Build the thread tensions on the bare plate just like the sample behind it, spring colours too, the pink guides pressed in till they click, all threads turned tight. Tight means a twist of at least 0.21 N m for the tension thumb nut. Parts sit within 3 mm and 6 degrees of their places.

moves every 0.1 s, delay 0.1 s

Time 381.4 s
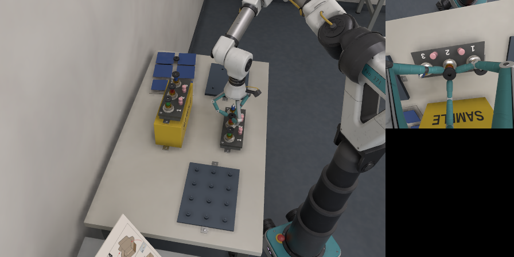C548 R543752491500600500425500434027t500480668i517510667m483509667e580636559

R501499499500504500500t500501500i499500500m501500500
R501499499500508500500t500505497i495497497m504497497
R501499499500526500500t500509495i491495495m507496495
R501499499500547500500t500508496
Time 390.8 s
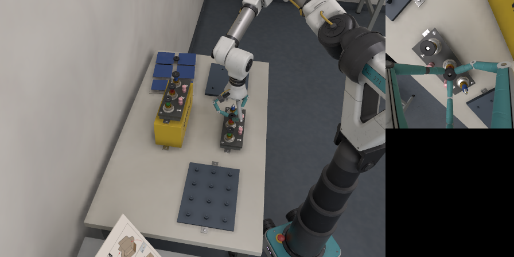C548 R544753491500600500498500600024t500482666i516509667m484510667e580636559

R500499499500576500500
R501499499500575500500
R501499499500575500500
R501499499500575500500
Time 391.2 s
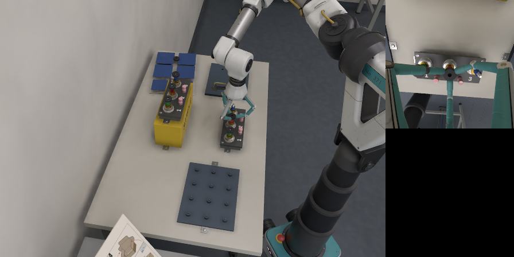C548 R544753491500600500579500562024t500482666i516509667m484510667e581637559

R501499499500575500500
R501499499500575500500
R501499499500575500500
R501499499500576500500
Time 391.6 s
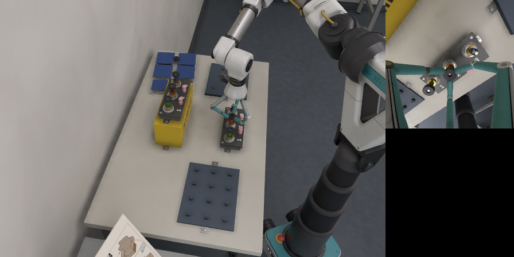C548 R543753491500600500599500485024t500482666i516509667m484510667e581637559

R501499499500576500500e504502502
R501499499500575500500
R501499499500575500500
R501499499500575500500
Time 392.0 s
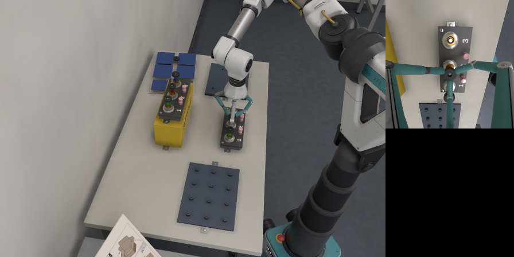C548 R543753491500600500564500423024t500482666i516509667m484510667e581638559

R501499499500575500500
R501499499500575500500
R501499499500572500500
R501499499500553500500
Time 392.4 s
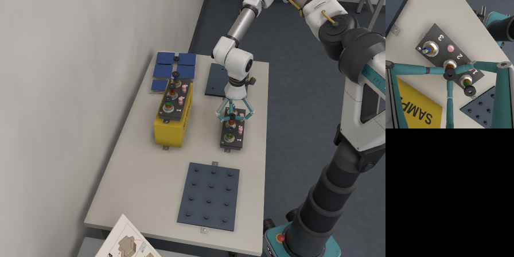C548 R543753491500600500488500401024t500482666i516509667m485510667e581638559

hold
R501499499500512500500t500506497i490496495m510495495
Rt500505498i492497496m508497496
hold
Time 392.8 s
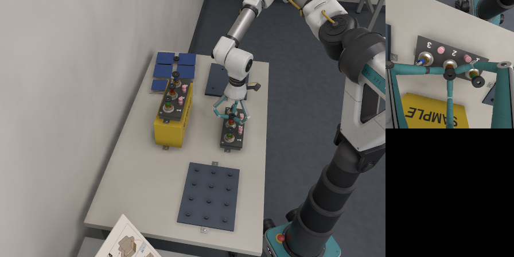C548 R543753491500600500462500407024t500482666i516509667m485510667e581637559

hold
R501499499500499500500t500502499i495498498m504498498
R501499499500498500500t500500499i499500500m500499500
R501499499500496500500t500499500i501500500m499500500
R501499499500492500500t500499500i501501500m499501500
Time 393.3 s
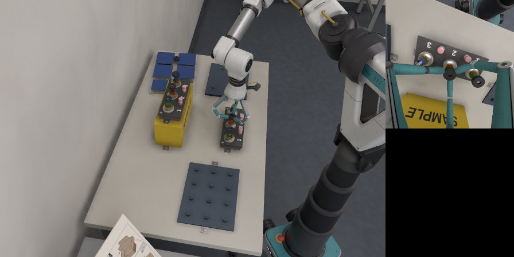C548 R543753491500600500465500406027t500480666i517510667m483510667e581637559

R501499499500474500500t500498500i502501500m498501500
R501499499501453500500t500497500i502501500m498502500
R502499499501436500500i502501500
R501498499500428500500t500499500i502501500m498501500
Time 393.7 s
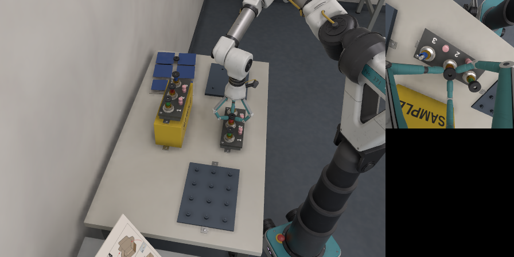C548 R543753491500600500513500401032t500477666i519511667m481512667e581637559

R501498499500426500500
R501499499500425500500t500500501
R501499499500425500500t500499501m499500500e503501502
R502499499500425500500
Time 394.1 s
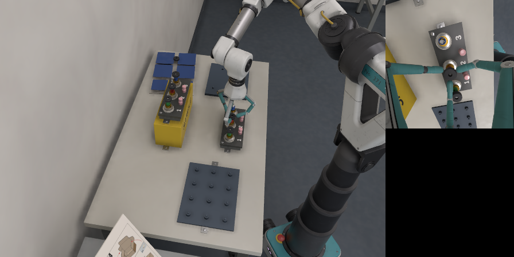C548 R543753491500600500575500434034t500477667i520512667m480512667e581637559

R502499499500425500500
R502499499500424501500
R502499499500424501500
R501498499500424501500
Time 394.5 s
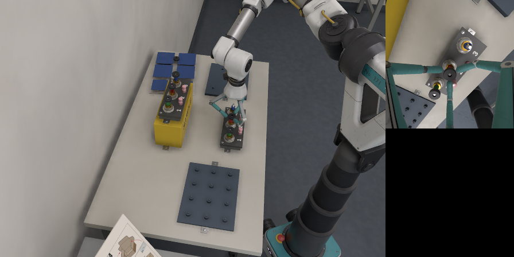C548 R543753491500600500598500520035t500476667i520512667m479512668e581637559

R501498499500425500500
R501499499500425500500
R501499499500425500500
R501499499500424500500
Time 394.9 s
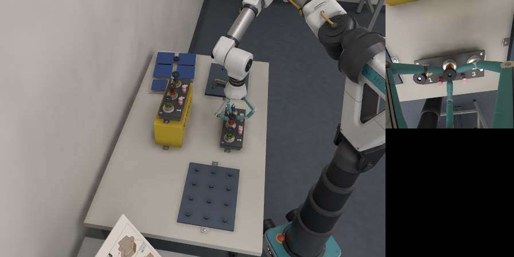C548 R543753491500600500560500580035t500476667i520512667m479512668e581637559

R501499499500424500500
R501499499500424500500
R502499499500425500500e502499501
R501499499500425500500
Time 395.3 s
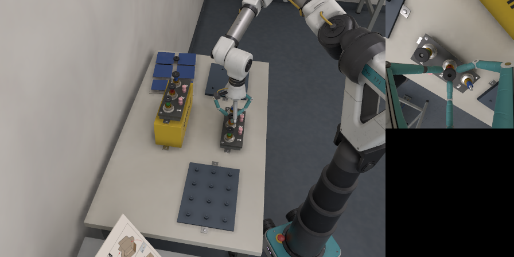C548 R543753491500600500482500598035t500476667i520512667m479512668e580636558

R501499499500425500500
R501499499500425500500
R501499499500425500500
R502499499500424500500
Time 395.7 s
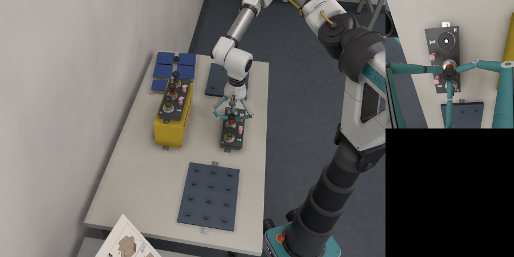C548 R543753491500600500416500554035t500476667i520512667m479512668e580637558

R502499499500424500500
R502499499500424500500
R501498499500425500500e504500502
R501499499500429500500
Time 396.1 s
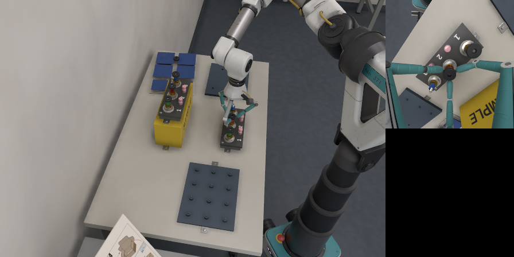C548 R543753491500600500407500464035t500476667i520512667m479512668e580636558

R501499499500448500500
R502499499500470500500
hold
R501499499500496500500
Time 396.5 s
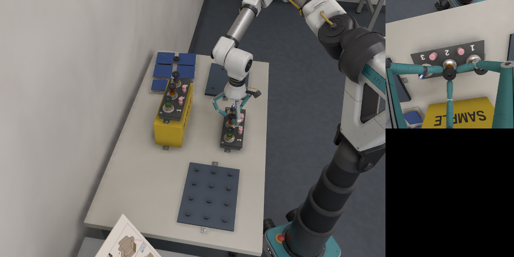C548 R543753491500600500425500434035t500476667i520512667m479512668e580637559

hold
hold
hold
R502499499500501500500t500505500i496498500m504497500
R502498499500502500500
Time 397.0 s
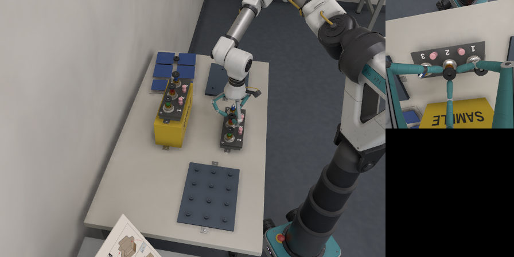C548 R543753491500600500425500433035t500476667i520512667m480512668e580637559

R502498499500503500500t500505500i496498500m504498500
R501499499500504500500t500499500i496498500m504498500
R501499499500504500500t500502499i498499499m503499499
R501499499500508500500t500506496i494496496m506496496
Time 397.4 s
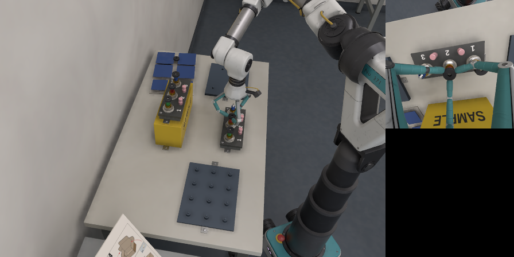C548 R543753491500600500423500436026t500480668i517510668m484509668e580637559

R502499499500526500500t500511495i490494494m510494494
R501499499500547500500t500510495i489494494m510493494
R501498499500564500500
R501498499500572500500
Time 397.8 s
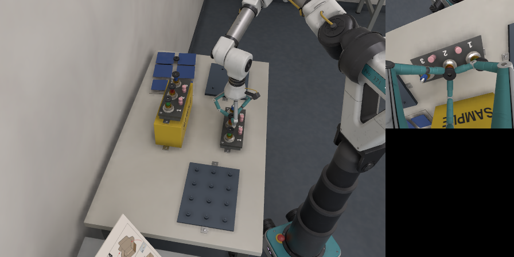C548 R543753491500600500407500462024t500482667i516509667m484510667e580636559

R501498499500574500500
R501498499500575500500
R501498499500575500500
R501499499501575500500
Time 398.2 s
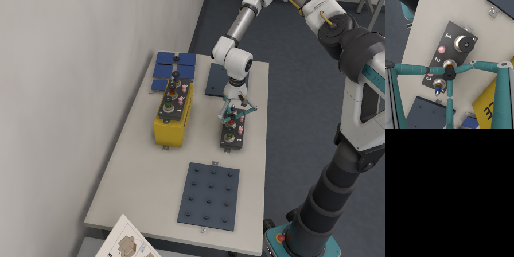C548 R543753491500600500409500541024t500482667i516509667m484509667e580636559

R501499498500575500500
R501498498500575500500
R501498498500575500500
R501499498500576500500e503502502
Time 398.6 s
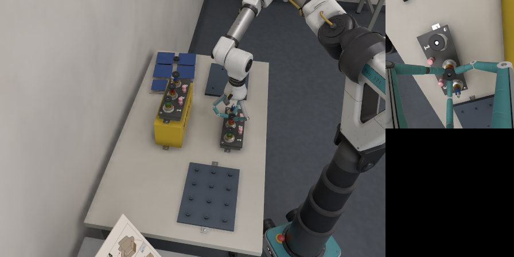C548 R543753491500600500467500595024t500482667i516509667m484510667e580636559

R501499498500576500500
R501499498500576500500
R501499499500575500500m510492494
R501499499500575500500
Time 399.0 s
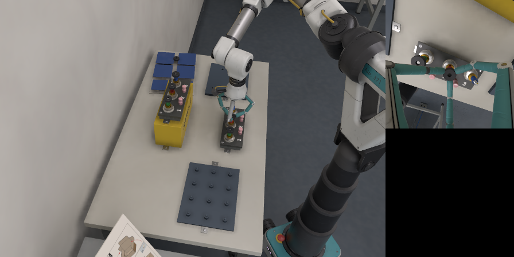C548 R544753491500600500548500588024t500482667i516509667m484510667e581637559

R500499499500575500500
R500499499500575500500
R500499499500575500500
R500499499500575500500
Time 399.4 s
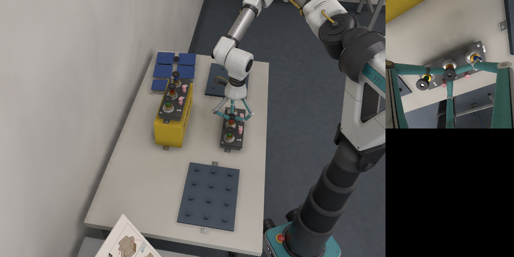C548 R544753491500600500597500525024t500482667i516509667m484510667e581637559

R500499499500575500500
R500499499500575500500
R500499499500576500500e504502502
R500499499500576500500
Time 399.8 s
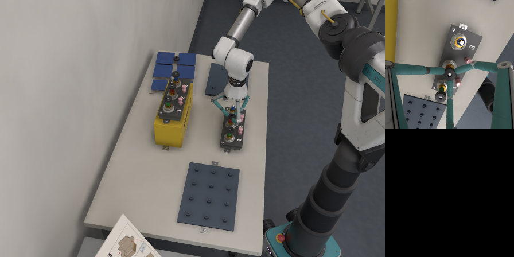C548 R544753491500600500584500446024t500482667i516509667m484510667e581637559

R500499499500576499500
R501499499500575499500
R501499499500575500500
R501499499500571500500t500508496m510491493
